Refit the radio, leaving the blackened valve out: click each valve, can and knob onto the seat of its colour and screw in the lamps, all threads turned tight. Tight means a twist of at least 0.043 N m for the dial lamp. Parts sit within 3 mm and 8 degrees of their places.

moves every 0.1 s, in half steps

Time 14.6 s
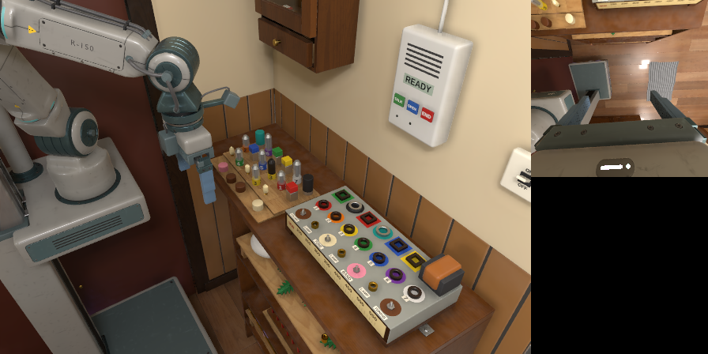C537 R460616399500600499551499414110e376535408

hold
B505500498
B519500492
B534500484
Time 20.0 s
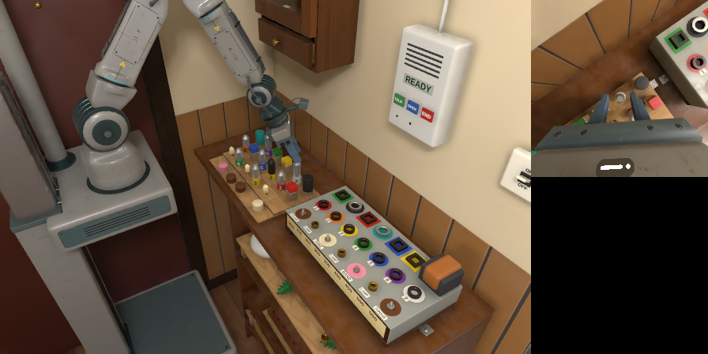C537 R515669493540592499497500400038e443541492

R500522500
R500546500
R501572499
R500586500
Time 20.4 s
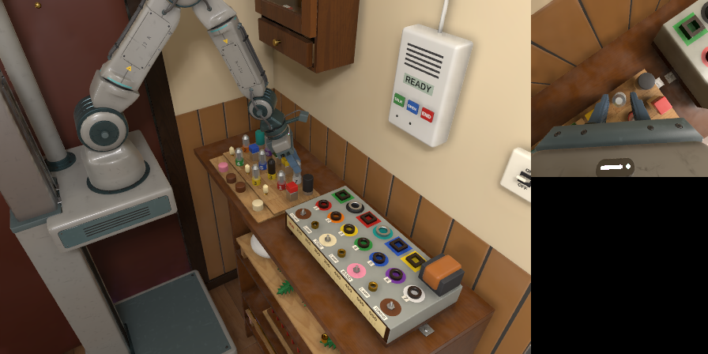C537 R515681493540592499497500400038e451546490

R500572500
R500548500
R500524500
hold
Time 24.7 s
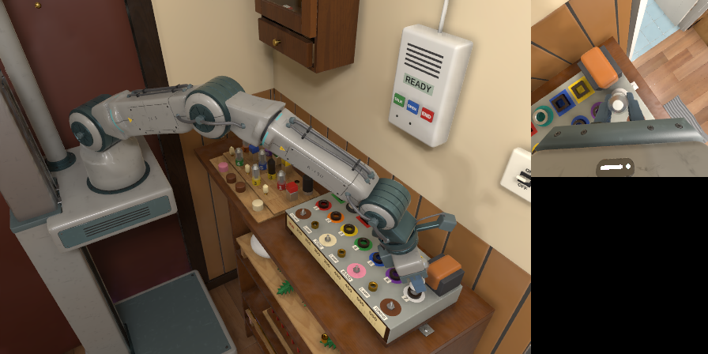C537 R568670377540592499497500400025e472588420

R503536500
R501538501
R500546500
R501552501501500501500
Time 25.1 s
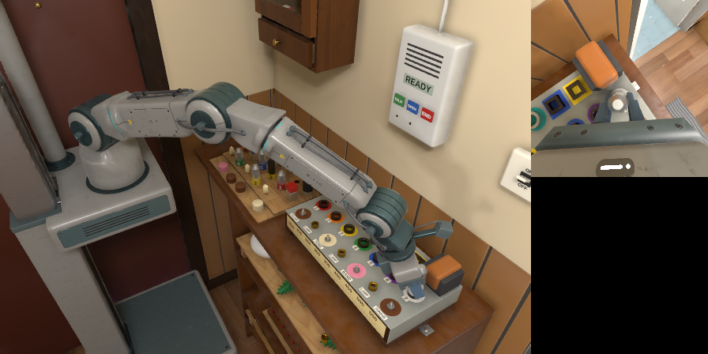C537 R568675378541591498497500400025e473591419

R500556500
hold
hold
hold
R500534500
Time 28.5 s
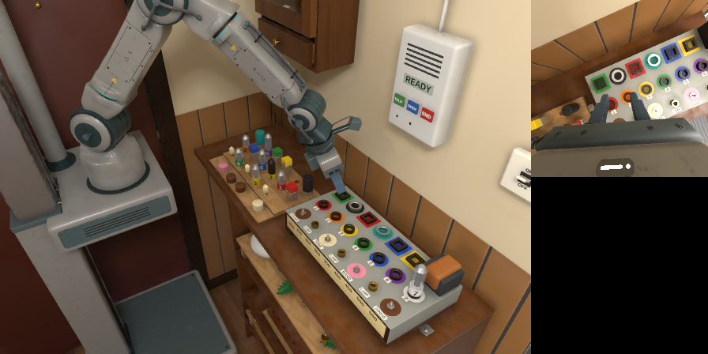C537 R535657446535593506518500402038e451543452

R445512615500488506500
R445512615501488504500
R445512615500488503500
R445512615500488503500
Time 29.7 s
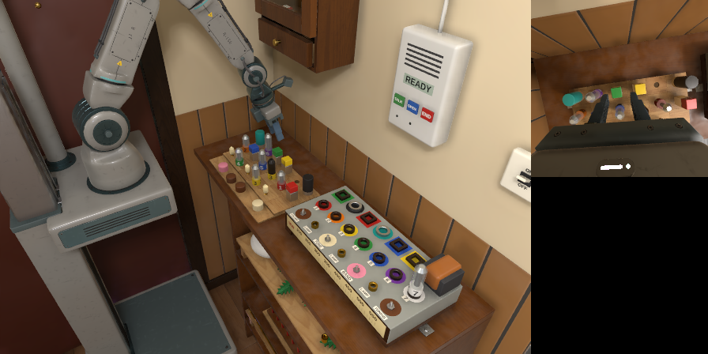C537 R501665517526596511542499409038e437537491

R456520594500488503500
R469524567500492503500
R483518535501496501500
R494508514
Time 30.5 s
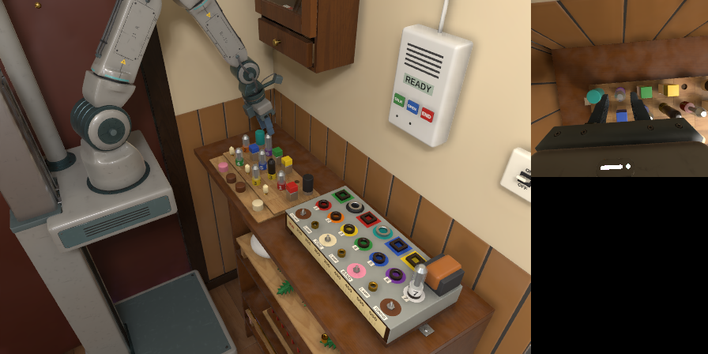C537 R493670532524596513548500412038e435540501

R501534499
R501558501
R503582500
R501582499
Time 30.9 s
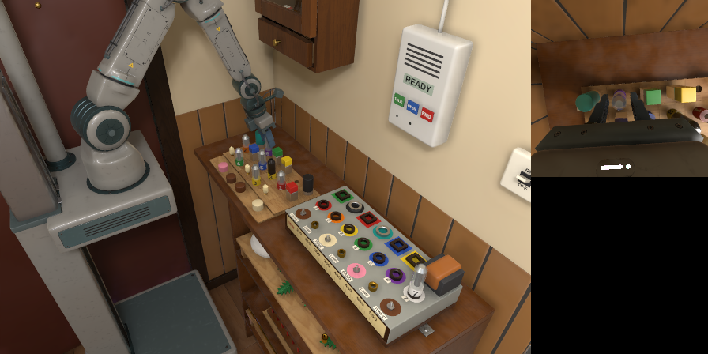C537 R494684532523596513548500412038e443547504

R500562500
R500534500
R499514499
hold
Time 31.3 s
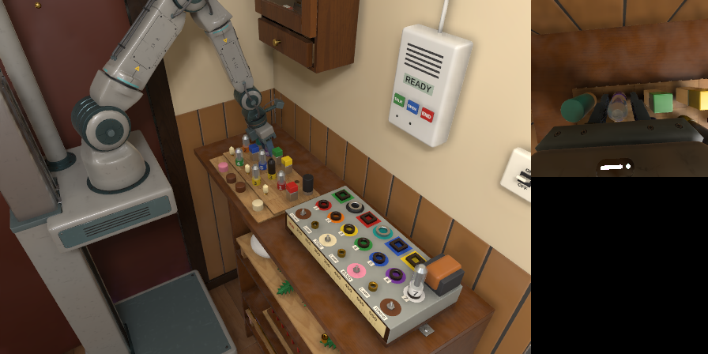C537 R494691532524596513548500412038e449553507

hold
R500498500500500500462
hold
hold
R500500500
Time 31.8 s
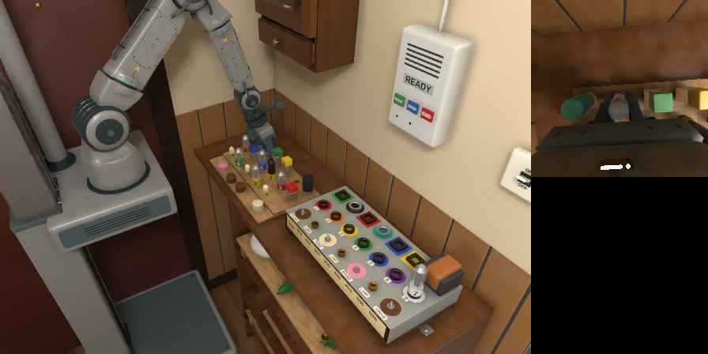C537 R493691532524596513548500412025e449553507

hold
hold
R500478500
R502454496
R508422482
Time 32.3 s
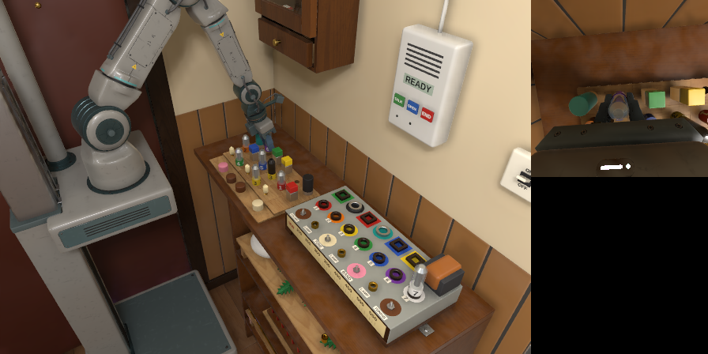C537 R494684532524596513548500412025e446549505

R516404461
R532412431
R544436406
R552460393
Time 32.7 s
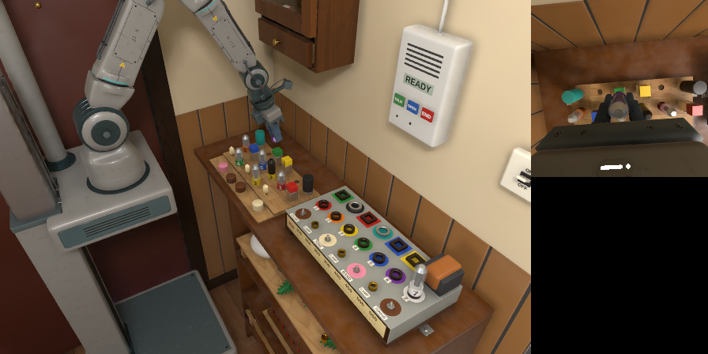C537 R501667516524596513548500412025e440539490

R552474388
R553486386
R555494385e526506433
R556498384500502500500
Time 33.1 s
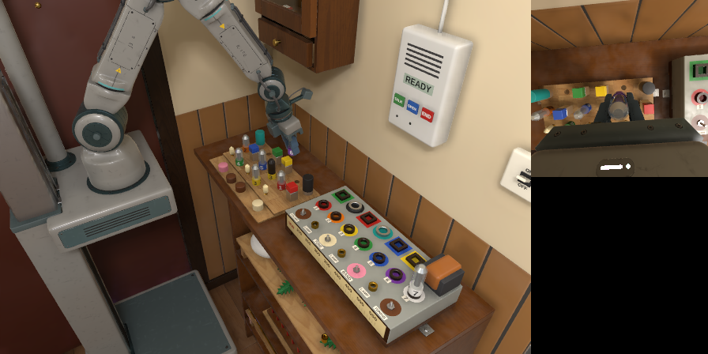C537 R513664491523596513548500412025e445538473

R554498384
R554498384
R555498385
R555498385499500499500
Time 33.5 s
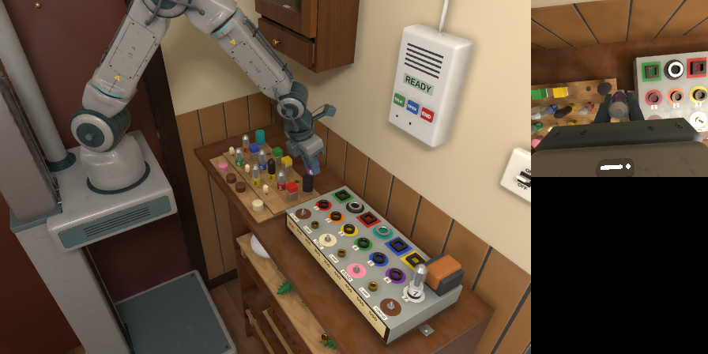C537 R525664466523596513548501412025e450542459

R555498385
R554496384
R554496384
R555498385
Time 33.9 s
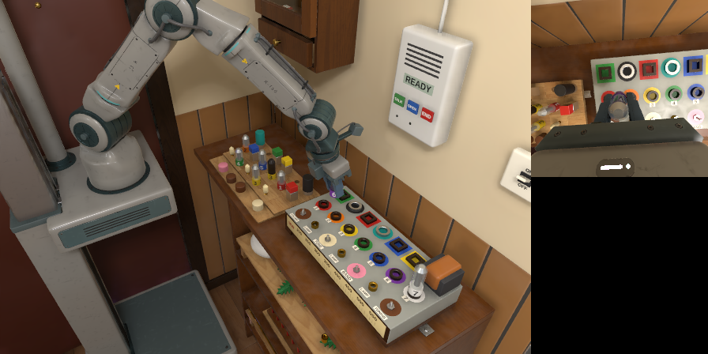C537 R535663444524596513548500412025e456548445

R553498386
R553498386
R555498385
R555502385
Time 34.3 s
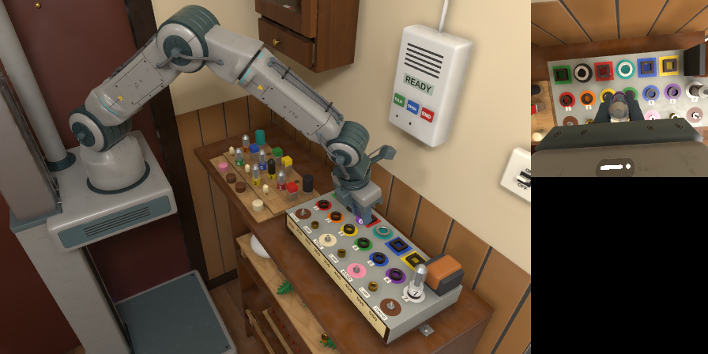C537 R549663416524596513548501412025e462559433

R553506386
R553512386
R550520395
R537528425
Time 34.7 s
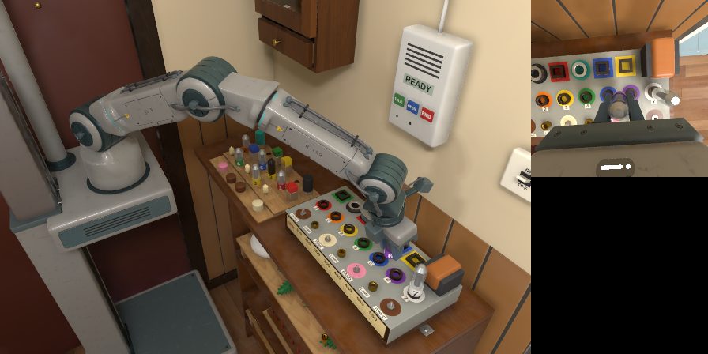C537 R559667393523596514548501412025e469579422

R523528457
R509516483
R503504494
hold
hold
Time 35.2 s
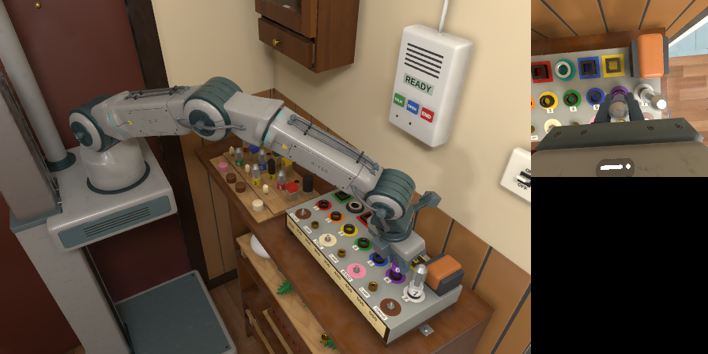C537 R561670389524596513548500412025e471588419

hold
hold
R501498501
hold
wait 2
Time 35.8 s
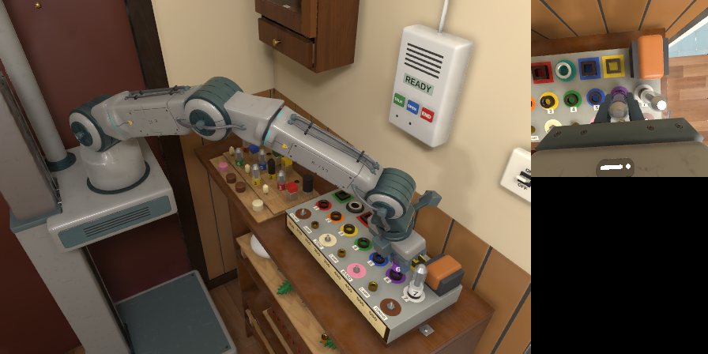C537 R561670390524596513548500412025e471588419

R501510501501500501500
R501522501
R501534501
R499538501
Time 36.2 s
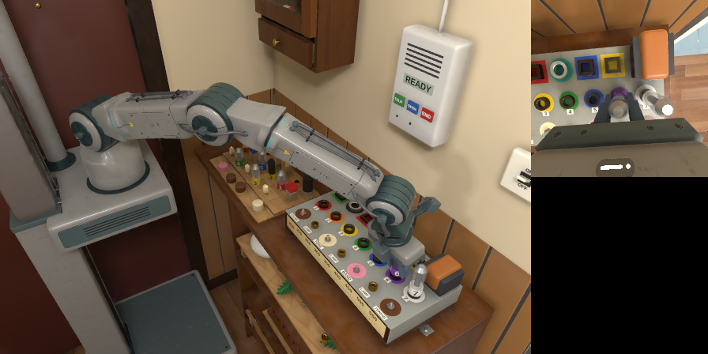C537 R562674390523596514548501412025e472591419

R501542501
R501548501
R501550501
hold
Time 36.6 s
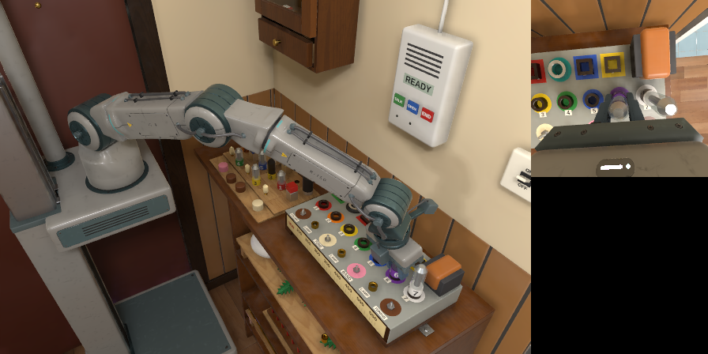C537 R561675390525596514548500412025e472592418

R501550501
hold
R501546501
R501532501
R501514501
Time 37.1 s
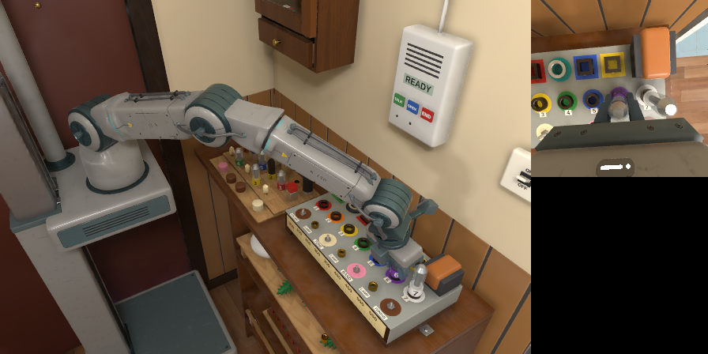C537 R561675390525596514548500412025e472591418

R501504501
R501494501
R501492501
hold
hold
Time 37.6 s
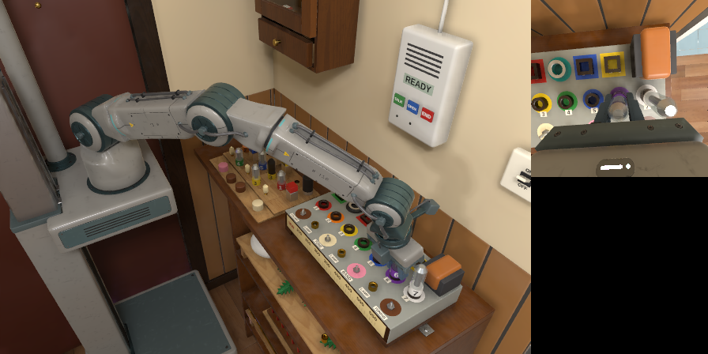C537 R561675390524596514548501412025e472591419

R501492501500500500513
hold
hold
hold
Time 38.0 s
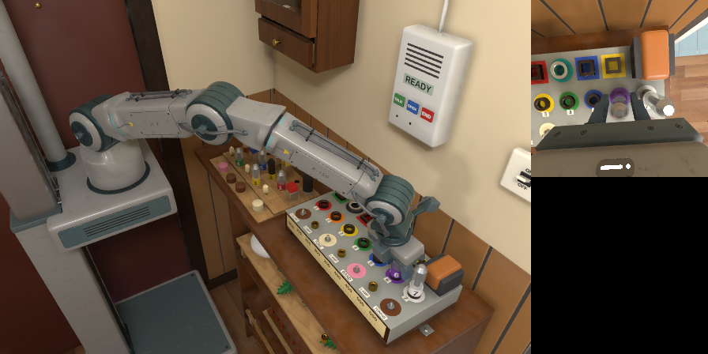C537 R562674390524596514548501412038e472590419

R500490500
R500470500
R500436500
R499404501
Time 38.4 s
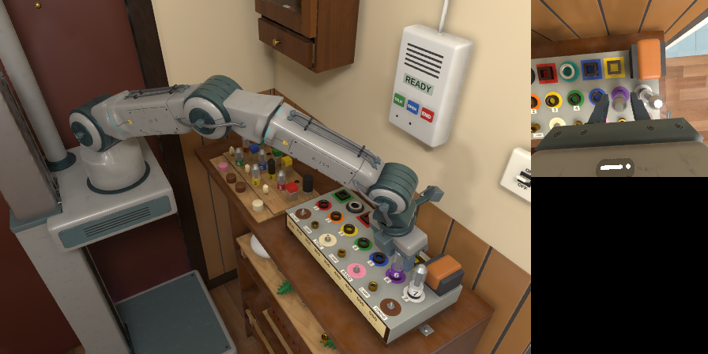C537 R562664390524596514548501412038e471587419

R488390508
R469404517500500503500
R445434531498500504500
R420470552497500506500
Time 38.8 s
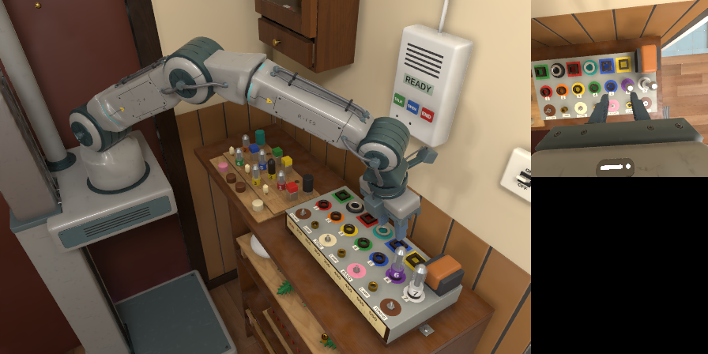C537 R553647395522597513547501412038e465570423

R409494572497500506500
R414508589497500506500
R423518603497500508500
R430522607497500508500
